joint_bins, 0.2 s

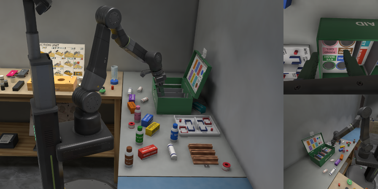R joints -16 26 101 -13 40 40, 534 34 942, 27 -7 -96, 26 97 0, 48. Torso joints 408. Base. Camera -279 -1318 1642, 41 81 -42, 90 -43 4

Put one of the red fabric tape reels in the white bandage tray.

135 113 146 141 132 101 111 128 128 128 128
